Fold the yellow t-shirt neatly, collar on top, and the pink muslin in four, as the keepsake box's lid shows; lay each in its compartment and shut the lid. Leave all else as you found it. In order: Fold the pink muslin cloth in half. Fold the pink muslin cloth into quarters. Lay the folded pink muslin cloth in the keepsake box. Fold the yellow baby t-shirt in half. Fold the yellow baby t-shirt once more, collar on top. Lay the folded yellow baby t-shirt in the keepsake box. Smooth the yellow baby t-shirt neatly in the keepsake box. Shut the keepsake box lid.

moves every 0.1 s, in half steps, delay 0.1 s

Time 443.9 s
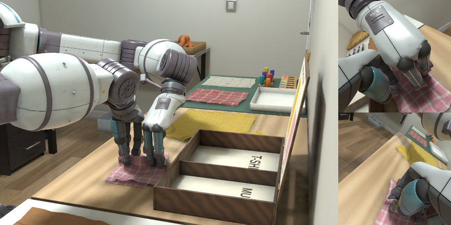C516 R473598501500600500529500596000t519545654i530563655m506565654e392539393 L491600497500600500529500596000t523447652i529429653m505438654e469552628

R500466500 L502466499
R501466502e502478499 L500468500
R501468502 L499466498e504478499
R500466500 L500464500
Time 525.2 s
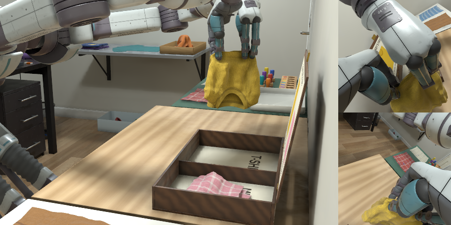C516 R537539560503600491489509599001t522544654i530566655m507566654e451499480 L559540563503599490489510599000t520455654i531437655m508435654e504519689

R493498458494482500500 L490498474496484500500
R497496456494482500500 L492496473495484498500
R497498456494484500500 L494496472495482498500
R497496458494484500500e495494498 L492496473493482498500
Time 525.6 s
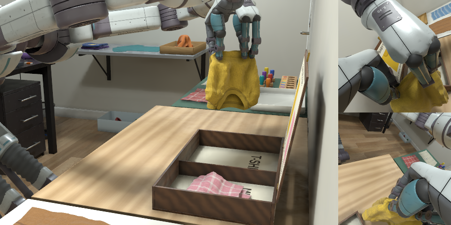C516 R536539552504599488478513597001t522544654i530566655m507566654e450500479 L557540558504599488479513597000t519455654i531437655m508435654e504518688

R496496459494482500500e496490500 L492496473493482498500
R496496459494482500500 L490498474496482500500e499482496
R497498458494482500500 L492498473496482500500
R497498458493482498500 L492498473495484498500
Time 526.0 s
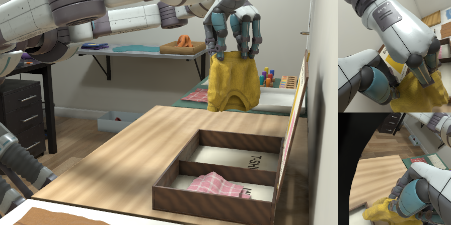C516 R535537542507598484465517592001t522544654i530566655m507565654e449498478 L555539551507599484465517592000t519455653i531437655m508435654e504515688

R498504460494482500500 L493502475495484498500
R499500462496482500500 L495498474493482498500
R500500464495482498500 L493498475495482498500m499514493
R500498464493484498500 L493500475495482498500e501482491
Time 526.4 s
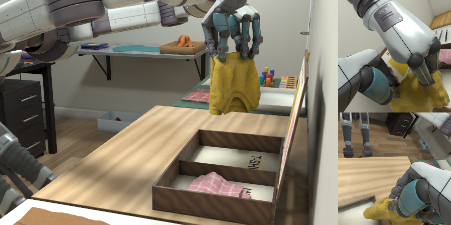C516 R535538534510598482453521586001t523545654i530566655m507565654e448500477 L554539546510598482454521586000t519455653i531437655m508435655e504513686

R500498464495484498500e492494496 L493498475496482495500
R500500464494482496500e493498494 L494500477496482495500
R503496461494482496500e489492493 L494498472496484495500
R503502461494482496500 L495502474496484495500
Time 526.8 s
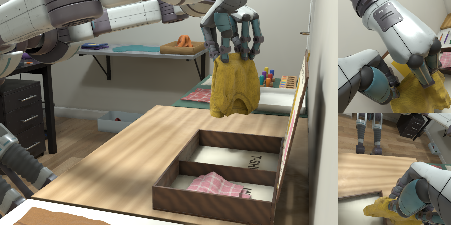C516 R535537527515597480444525579000t523545654i530566655m507565654e448499477 L553539541515597480445524580000t519454653i531437655m506435655e504510684

R505502462494484496500 L495502474496482495500
R505502462494484496500 L495500474496482495500
R505500462494482496500 L497502474496482495500
R505500462496482495500 L499502473495484493500
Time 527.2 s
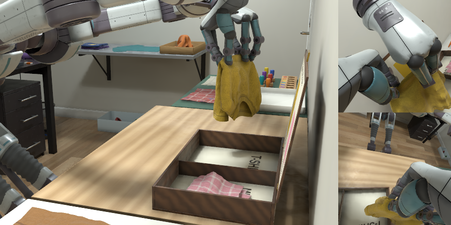C516 R537538518521595479435530570000t523545654i530566655m507565654e446499475 L552539535521596480435529570000t518454653i531437655m506434655e505509678

R508502463496482495500 L497504474496484495500e505494473
R510504464494482496500 L499504475496482495500e504490471
R510502464494482496500 L499502475496482495500
R508502465494484496500 L499502475496482495500
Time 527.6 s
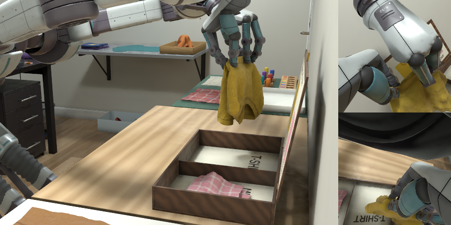C516 R539538510527594479427534560000t523545654i530566655m507565654e446500474 L552540529527594480428534560000t518454653i531437655m506434655e506508672

R511504466494484496500 L499504475496482495500
R512504468494482496500 L499504475496482495500
R514504467494482496500e496494500 L502504478496482495500
R514504467496484495500 L502504478495484493500
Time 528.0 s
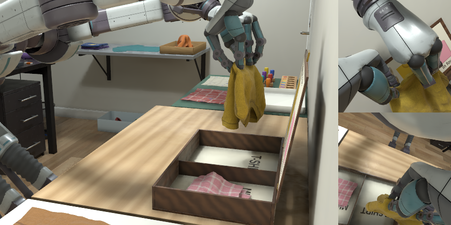C516 R541539504531593480422537550000t523545654i530566655m507565654e446500474 L552540524531593480422537551000t518454653i531437655m506434655e507508666

R512502470496484495500 L502504478495484493500e502494465
R513504472496484495500 L502504478496484495500e501492463
R516510473496484495500 L505508479498484494500
R517516472496486495500 L506516481498486494500
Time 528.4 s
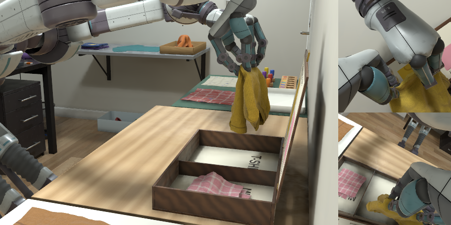C516 R544540498537591482418542539000t523545654i530566655m507565654e445500473 L553541519538591482418542539000t518453653i531437655m506434655e508508656

R520522473496488495500 L509524479498486494500
R523528475498488494500 L512528481499486496500
R521530477498488494500 L512530481499488496500
R520528480498488494500e501510497 L511528483499490496500
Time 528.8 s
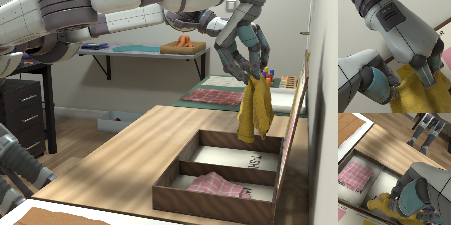C516 R549545492542589484416545530000t523545654i530566655m507565654e446503473 L556547515542589484416545530000t518453653i531437655m506434655e509511649

R515520484499492496500e497502499 L510522488500492496500
R511514490499494496500 L507514491500494496500
L503508497
R501502497
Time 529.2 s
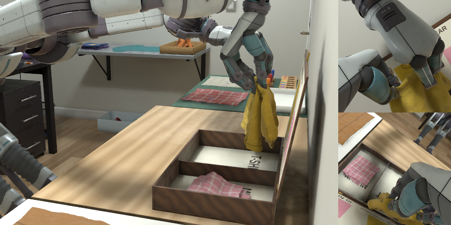C516 R552549490545588486416547526000t523545654i530566655m507565654e446504473 L557550513545588486416547526000t518453653i531437655m506434655e509513645

L501500502
hold
hold
hold
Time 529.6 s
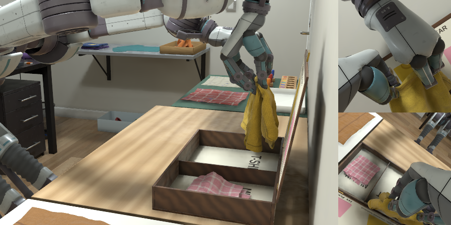C516 R552549490545588486416547526000t523545654i530566655m507565654e446504473 L557550513545588486416547526000t518453653i531437655m506434655e509513645

hold
R500500500
hold
hold
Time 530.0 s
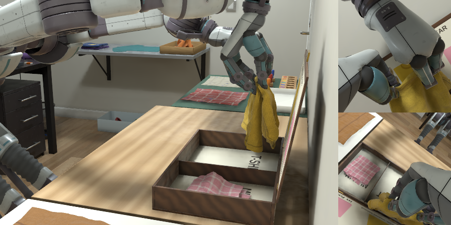C516 R552549490545588486416547526000t523545654i530566655m507565654e446504473 L557550513545588486416547526000t518453653i531437655m506434655e509513645

hold
hold
hold
hold
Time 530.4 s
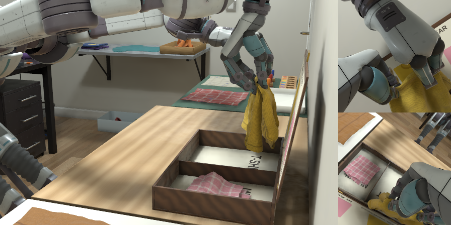C516 R552549490545588486416547526000t523545654i530566655m507565654e446504473 L557550513545588486416547526000t518453653i531437655m506434655e509513645

hold
R500504500 L500506500
R500510500 L500512500
R500516500 L501516502500500500500
R500520500 L501518502e501504502
